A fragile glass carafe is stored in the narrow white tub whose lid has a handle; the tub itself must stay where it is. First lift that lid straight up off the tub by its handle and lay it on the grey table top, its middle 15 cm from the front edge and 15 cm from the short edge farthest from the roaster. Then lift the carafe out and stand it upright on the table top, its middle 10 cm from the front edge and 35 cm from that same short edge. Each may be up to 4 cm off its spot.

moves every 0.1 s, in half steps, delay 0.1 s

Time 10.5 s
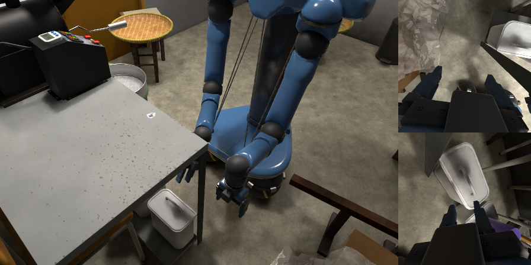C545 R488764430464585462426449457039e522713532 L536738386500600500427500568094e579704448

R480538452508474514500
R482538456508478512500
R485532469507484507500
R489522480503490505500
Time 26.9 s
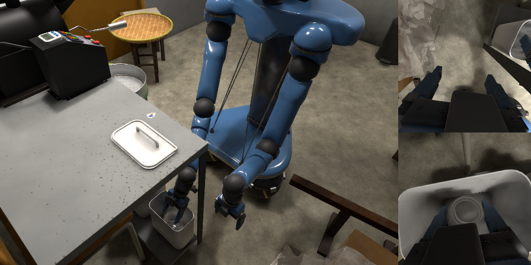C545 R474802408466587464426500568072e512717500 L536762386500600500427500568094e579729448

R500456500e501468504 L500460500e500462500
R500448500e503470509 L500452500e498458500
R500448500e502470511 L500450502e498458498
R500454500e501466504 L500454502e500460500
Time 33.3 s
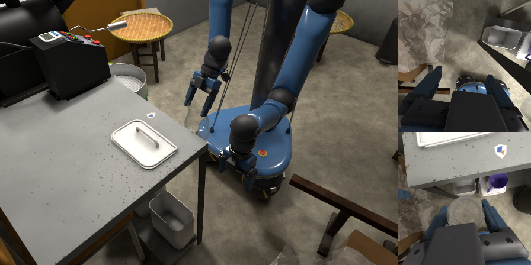C545 R502670443466586463427500568072e525670527 L536694386500600500427500568094e579663448

R500460500e500460502 L500460502e500460500
R500458500e500460500 L500460502e500460500
R500460500e500460502 L500462500e500460500
R500458500e500460500 L500458500e500460500
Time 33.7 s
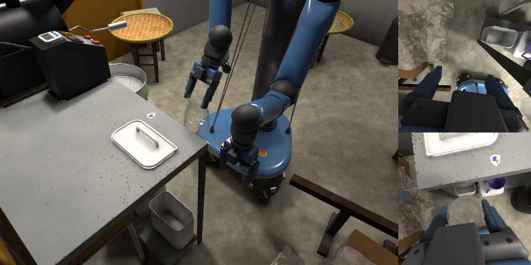C545 R501661443466586463427500568072e525661527 L536685386500600500427500568094e579654448

R502460502e500460502 L500460500e500460500
R502456502e500460500 L500460500e500460500
R500456500e500460500 L502458500e500460500
R500458500e500458500 L502458500e500460500
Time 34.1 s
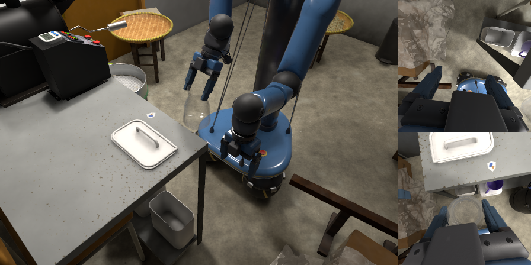C545 R501652443466586463427500568072e525653527 L536676386500600500427500568094e579645448

R500456500e500458500 L500458500e500458500
R502456500e500458500 L500458502e500458500
R502458500e500458500 L500458502e500458500
R500458502e500460500 L500458500e500460500
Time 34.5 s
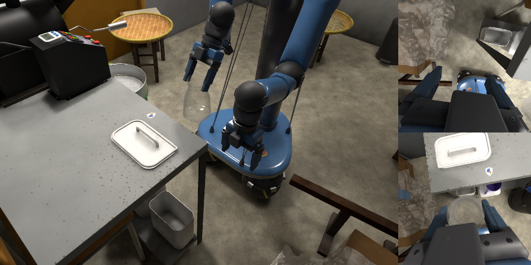C545 R501644443466586463427500568072e525643527 L536668386500600500427500568094e579636448

R500458502e500460500 L500460500e500460500
R500462500e500460502 L500464500e502460502
R502470500e501462508 L500472502e503462505
R502480500e501476506 L502482502e502476502
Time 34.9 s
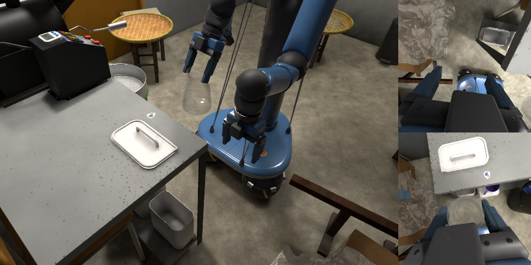C545 R501635443466586463427500568072e525634527 L536659386500600500427500568094e579627448

hold
hold
hold
hold
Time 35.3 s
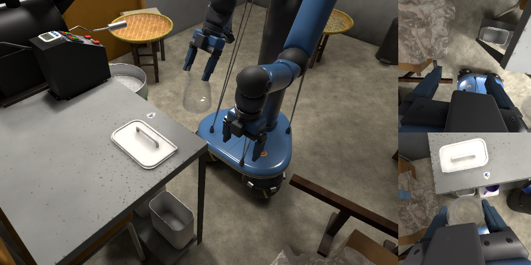C545 R502633443466586463427500568072e525631528 L536658386500600500427500568094e579624449

R500496502 L500496500
R497496504
R485498505 L500498500
R468498510
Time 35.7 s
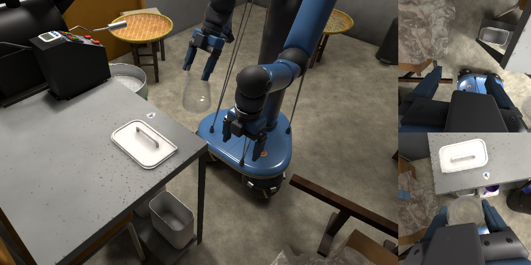C545 R501633444466586463427500568072e525631528 L536657386500600500427500568094e579624448

R442498518
R423496523500502500500
R412496527
R408498526
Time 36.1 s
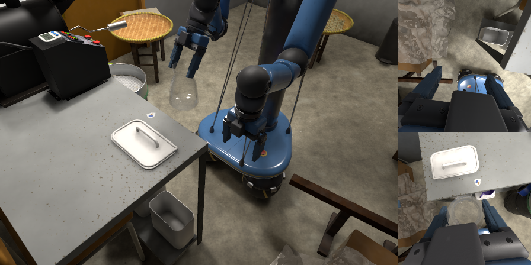C545 R487633447466587464427500569072e521632530 L536657386500600500427500568094e579624448

R407498522
R405498517
R405498509
R404498503
